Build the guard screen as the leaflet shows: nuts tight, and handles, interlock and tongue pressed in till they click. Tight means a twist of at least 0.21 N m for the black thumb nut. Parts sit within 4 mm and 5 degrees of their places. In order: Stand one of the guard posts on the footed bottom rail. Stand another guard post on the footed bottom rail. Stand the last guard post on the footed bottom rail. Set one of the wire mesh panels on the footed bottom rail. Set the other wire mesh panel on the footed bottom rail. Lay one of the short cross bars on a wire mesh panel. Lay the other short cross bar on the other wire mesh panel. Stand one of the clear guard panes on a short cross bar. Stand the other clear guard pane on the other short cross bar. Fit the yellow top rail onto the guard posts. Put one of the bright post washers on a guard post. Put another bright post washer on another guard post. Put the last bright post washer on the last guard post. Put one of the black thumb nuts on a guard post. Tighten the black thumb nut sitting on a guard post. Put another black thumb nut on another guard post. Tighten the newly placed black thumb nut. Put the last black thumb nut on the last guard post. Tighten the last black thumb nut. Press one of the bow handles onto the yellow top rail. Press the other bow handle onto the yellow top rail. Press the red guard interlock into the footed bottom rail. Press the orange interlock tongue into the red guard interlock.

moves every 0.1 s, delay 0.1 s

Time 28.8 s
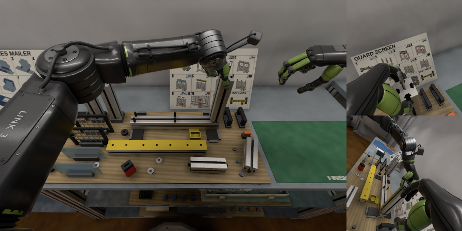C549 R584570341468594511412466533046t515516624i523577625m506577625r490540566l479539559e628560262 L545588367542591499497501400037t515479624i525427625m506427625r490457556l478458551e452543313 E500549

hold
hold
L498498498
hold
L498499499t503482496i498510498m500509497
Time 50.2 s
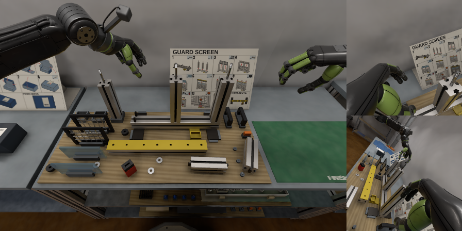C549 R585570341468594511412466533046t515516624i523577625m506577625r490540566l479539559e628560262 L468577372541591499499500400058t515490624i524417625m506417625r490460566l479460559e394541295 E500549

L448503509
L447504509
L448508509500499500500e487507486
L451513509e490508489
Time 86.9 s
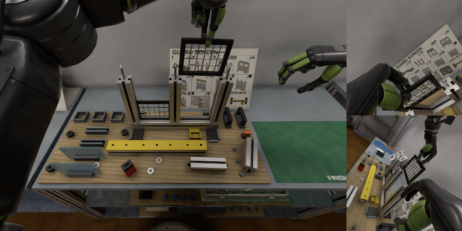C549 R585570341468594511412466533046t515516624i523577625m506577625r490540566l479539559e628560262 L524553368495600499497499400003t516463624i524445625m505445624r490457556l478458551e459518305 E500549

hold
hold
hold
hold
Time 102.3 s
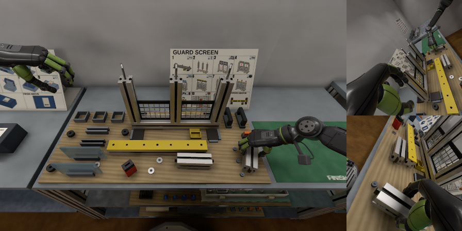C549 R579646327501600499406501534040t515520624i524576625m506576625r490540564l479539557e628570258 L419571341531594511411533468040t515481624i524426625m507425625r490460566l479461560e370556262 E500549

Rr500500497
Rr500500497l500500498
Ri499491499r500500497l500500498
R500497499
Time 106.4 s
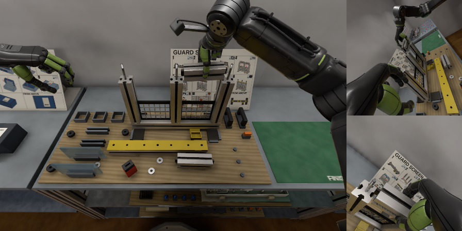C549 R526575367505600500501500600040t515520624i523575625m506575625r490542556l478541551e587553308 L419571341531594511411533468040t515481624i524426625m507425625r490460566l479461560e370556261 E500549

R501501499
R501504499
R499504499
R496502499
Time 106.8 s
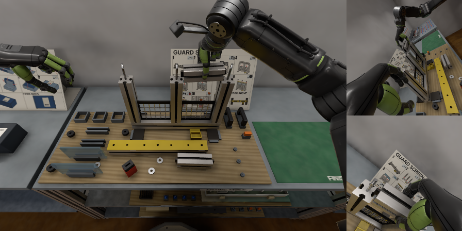C549 R526577367505600500501500600040t515520624i523575625m506575625r490542556l478541551e587554308 L419571341531594511411533468040t515481624i524426625m507425625r490460566l479461560e371556261 E500549

R497503499
R500506498
R502509498500500503500
R504510498500500505500
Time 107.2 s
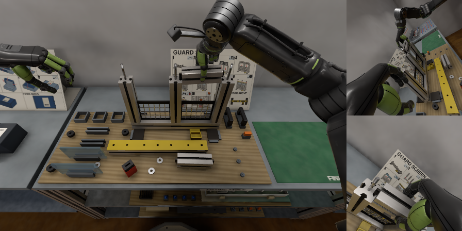C549 R525580367505600500501500600040t515520624i523575625m506575625r490542556l478541551e587556307 L419571341531594511411533468040t515481624i524426625m507425625r490460566l479461560e371556261 E500549

R505507499500500505500
R504504499500500503500
R502501499500500502500
hold
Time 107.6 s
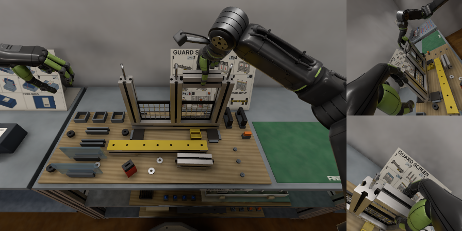C549 R525583367499600499501501600040t515520624i523575625m506575625r490542556l478541551e590559306 L419571341531594511411533468040t515481624i524426625m507425625r490460566l479461560e370556261 E500549

hold
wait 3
R502498498
R503497498
hold
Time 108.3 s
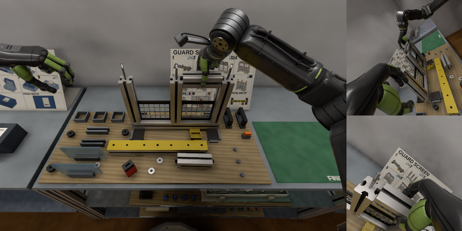C549 R526583367498600499501501600040t515520624i523575625m506575625r490542556l478541551e590559306 L419571341531594511411533468040t515481624i524426625m507425625r490460566l479461560e371556261 E500549

hold
R501498499
hold
R501503499
R501512499
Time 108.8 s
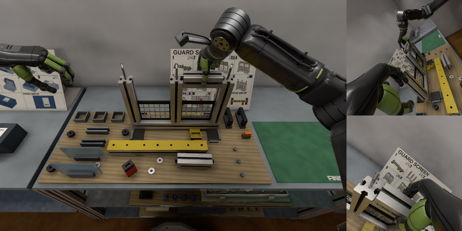C549 R526584367498600499501501600040t515520624i523575625m506575625r490542556l478541551e590559306 L419571341531594511411533468040t515481624i524426625m507425625r490460566l479461560e371556261 E500549

R501522498
R501529498
R501531499
R500528499e503513496
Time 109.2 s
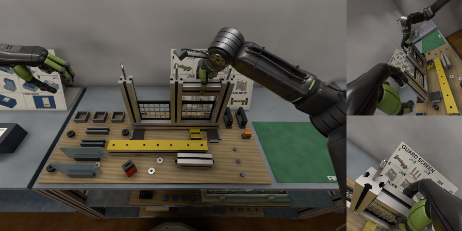C549 R526596367499600499501501600040t515520624i523575625m506575625r490542556l478541551e591566304 L419571341531594511411533468040t515481624i524426625m507425625r490460566l479461560e371556261 E500549

R500522498501500501500e502510497
R501517498e502509497 Le500497500
R501513499e500507498
R501509499
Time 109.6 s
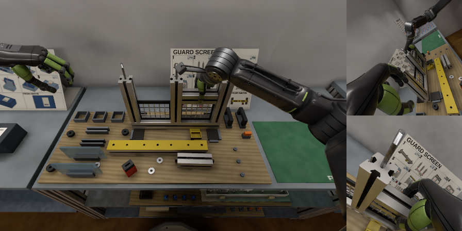C549 R526605367498600500501500600040t515520624i523575625m506575625r490542556l478541551e592569303 L419571341531594511411533468040t515481624i524426625m507425625r490460566l479461560e370555261 E500549

R501505499
R501502499
hold
hold
Rt501509499i500495499m500496499
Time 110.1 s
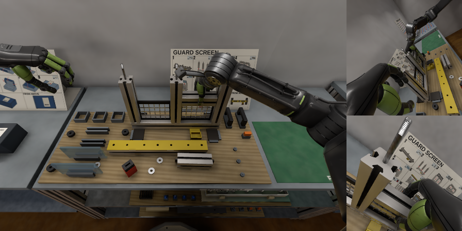C549 R526606367498600500501500600041t515519624i524575625m506575625r490542556l478541551e592570303 L419571341531594511411533468040t515481624i524426625m507425625r490460566l479461560e370555261 E500549

R501500499t501500500i500499500m500499500
Rt500498500i500502500m500502500
Rt500496500i500505500m500504500
Rt500495500i500506500m500506500r500499502l500499502
Rt500495500i500504500r501497503l500499504
Ri500501500m500501500r500499506l500499503
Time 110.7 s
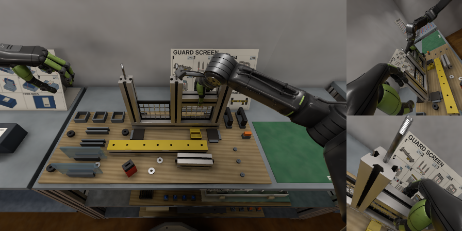C549 R526607367498600500501500600051t515515624i524581625m506580625r490541557l478541552e592571303 L419571341531594511411533468040t515481624i524426625m507425625r490460566l479461560e370555261 E500549

Rr500500504l501499505
R501490499t500498500i500502500m500501500r500499503
R501475499i500502500r500500502l501499504
R498466490501500500500r500500502l500500502
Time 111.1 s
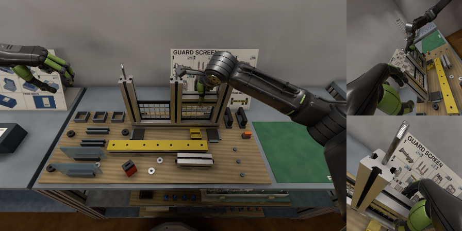C549 R526604367498600500501500600055t515512624i524582625m506581625r490539563l479540558e592570303 L419571341531594511411533468040t515481624i524426625m507425625r490460566l479461560e370555261 E500549

R493468474502500499500r500500502
R491481460503500499500r500500502l500500501
R493500452503501499500e507501496
R497518451503501500500r500501501
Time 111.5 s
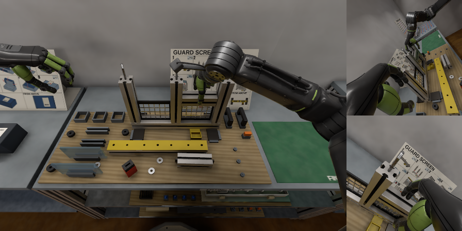C549 R523594355499600504501496600056t515511624i524583625m506582625r490540565l478539560e593566303 L419571341531594511411533468040t515481624i524426625m507425625r490460566l479461560e371555261 E500549

R501528454503501500500
R503535458502501499500
R503538460502500499500 L501499499
R502539462502500499500
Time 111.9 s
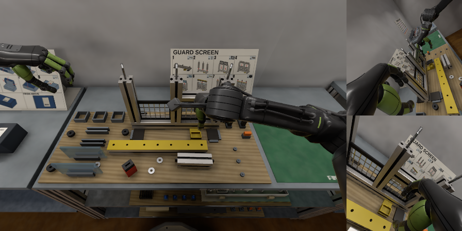C549 R523608335500600509503491600056t515511624i524583625m506582625r490540566l478539560e598575298 L419571341531594511411533468040t515481624i524426625m507425625r490460566l479461560e370555261 E500549

R500541465503501500500e501525488
R497541470503501500500e497524490
R497538477e495522491
R497533486501500499500e496519492
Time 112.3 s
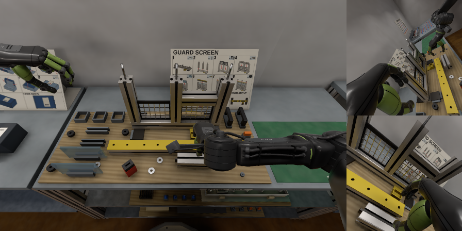C549 R522626322501599513504487599056t515511624i524583625m506582625r490540566l478539560e598586293 L419571341531594511411533468040t515481624i524426625m507425625r490460566l479461560e370555261 E500549

R499527493e498513493
R500517497
R501507499
R501501499
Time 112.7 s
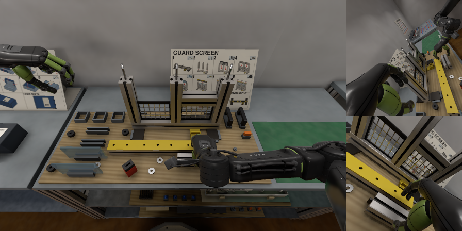C549 R521634321501599514504486599056t515511624i524583625m506582625r490540566l478539560e597590291 L419572341531594511411533468040t515481624i524426625m507425625r490460566l479461560e370555261 E500549

hold
hold
R501504497
R501510496
R501512495
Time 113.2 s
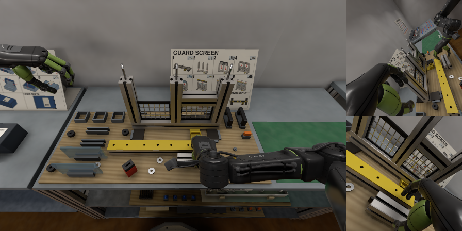C549 R521637320501599514503486599056t515511624i524583625m506582625r490540566l478539560e597591290 L419572341531594511411533468040t515481624i524426625m507425625r490460566l479461560e370555261 E500549

R501510495500500501500
R501508497
R501506499
R501504498
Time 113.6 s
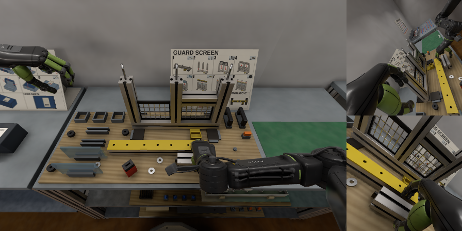C549 R521641319501599514504486599056t515511624i524583625m506582625r490540566l478539560e597593289 L419572341531594511411533468040t515481624i524426625m507425625r490460566l479461560e370555261 E500549

R500501497
R500500495
R501500494
R501502493
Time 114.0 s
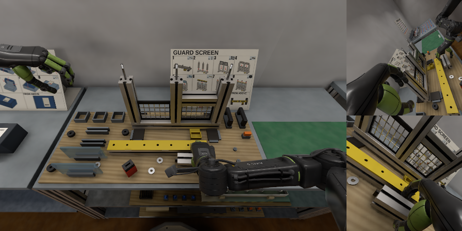C549 R521641318500599514504486599058t515511624i524584625m506584625r490540566l478539560e597594288 L419572341531594511411533468040t515481624i524426625m507425625r490460566l479461560e370555261 E500549

R501503492i500498500
R501504492
R501505492i500495500
Ri500494500m500494501
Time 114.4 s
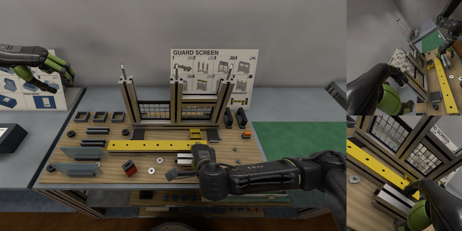C549 R521642316500599515504485599061t515511624i524587625m506587625r490540566l478539560e597594287 L419572341531594511411533468040t515481624i524426625m507425625r490460566l479461560e370555261 E500549

Ri500492500
Ri500491500m500491500
Ri499490500m500490500
R501505496i499490500
R501508500i499490500m499489499e499499502
R501512505i499490500m499489499e499498503
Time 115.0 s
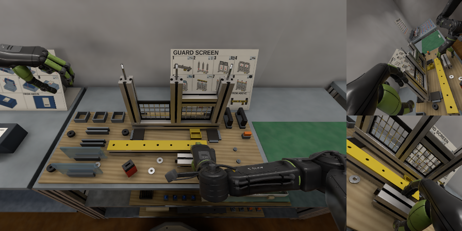C549 R521642317500599516504484599059t514511624i524585625m507586626r490540566l478539560e597594288 L419572341531594511411533468040t515481624i524426625m507425625r490460566l479461560e370555261 E500549

R501514507
R501512507t501506500i500497500m500497500
R502508505t501502500i500499500m501501501
R502508503t501507500i500498500m501501501r500500499l501500499
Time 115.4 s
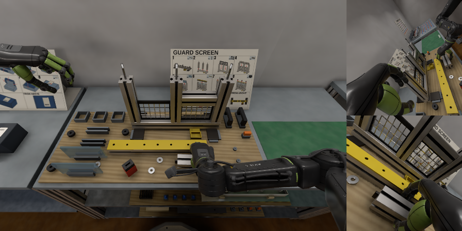C548 R521644321500599516504484599047t515514624i523577625m505574623r490540566l478539560e597594289 L419571341531594512411533468040t515481624i524426625m507425625r490460566l479461560e371555262 E500549

Rt501512498i500494499m501499500r500500497l501500497
Rt501517498i500492499m500497500
Rr500500497l501500497
Rt501519497i499491499m500493500r500500497l501500498
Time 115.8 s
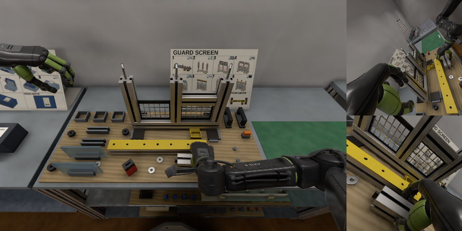C548 R521644321501599517504483599041t516516624i523573625m506573623r490540563l479539557e597594289 L419571342531594512411533468040t515481624i524426625m507425625r490460566l479461560e371555262 E500549

Rl500500498
Rr500500497l500500498
R502507502t501520496l500500498
R502499501r500501497l500501498
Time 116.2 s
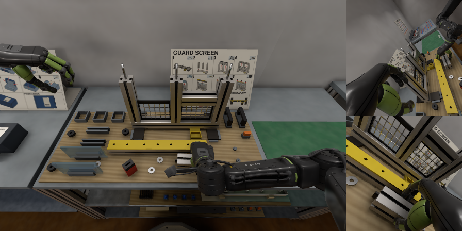C548 R521644321501599517504483598041t515516624i523572625m505572624r490540560l479539554e597594289 L419571342531594512411533468040t515481624i524426625m507425625r490460566l479461560e371555262 E500549

R499490501
R485480502498499500500
R469473500499499499500t501519497m500492498r499501499l500501498e467499523
R458471498e454500527
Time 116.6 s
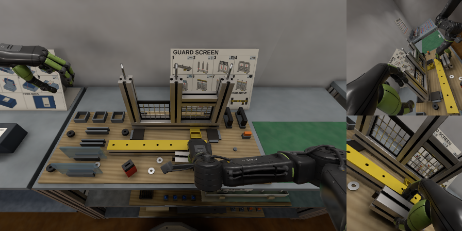C549 R516639320501599514503486599041t515517624i523573625m506573625r490541558l479540553e594593290 L419571341531594511411533468040t515481624i524426625m507425625r490460566l479461560e370555261 E500549

R455470499e449499524
R458466500500500499500r500501499l500501499e451495521
R464461501500499499500e454489519
R470457504500499499500e459483518
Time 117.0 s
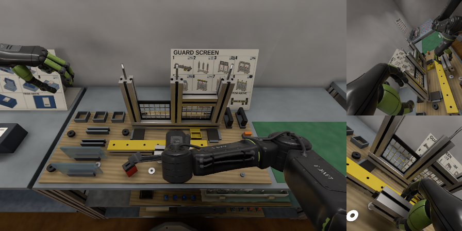C549 R496623321503599514502486599041t515517625i523573625m506573625r490542556l478542551e569591303 L419571341531594511411533468040t515481624i524426625m507425625r490460566l479461560e371555261 E500549

R474454506e464466522
R477452509500500499500e471454523
R480451513e476450519
R484453518500499499500e484446515
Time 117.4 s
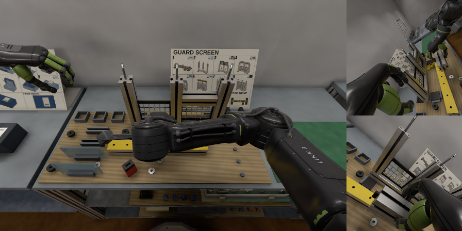C549 R487606324504599513502487599041t515517625i523573625m506573625r490542556l478542551e559580309 L420571341531594511411533468040t515481624i524426625m507425625r490460566l479461560e371555261 E500549

R487454523e492438512
R491456529e496436507
R494458533500500499500e498439501
R497462537e499447497
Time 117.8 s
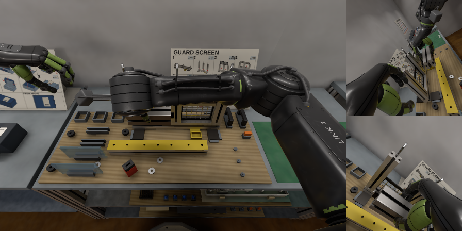C549 R481585338506599513501487599041t515517625i523573625m506573625r490542556l478542551e554547314 L420571341531594511411533468040t515481624i524426625m507425625r490460566l479461560e371555261 E500549

R499465540501499499500e499463496
R501467543e497478497
R502473544t502519496m500491497r500501500
R503480542
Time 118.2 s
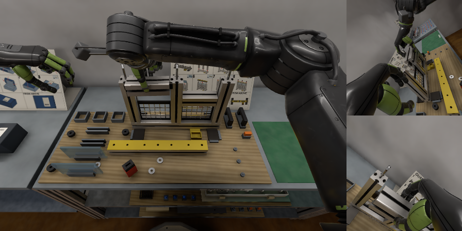C549 R480573354507599513500487599041t515517625i523573625m506573625r490542556l478542551e554537313 L420571341531594511411533468040t515481624i524426625m507425625r490460566l479461560e371555261 E500549

R504488536
R503501524
R502511512
R502510503
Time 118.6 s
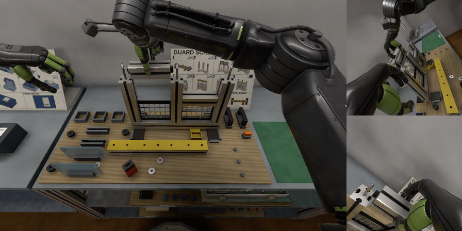C549 R481572368507599513500487599040t516517625i523573625m506573625r490543556l478542551e551537313 L420571341531594511411533468040t515481624i524426625m507425625r490460566l479461560e371555261 E500549

hold
hold
hold
R501497498501499499500
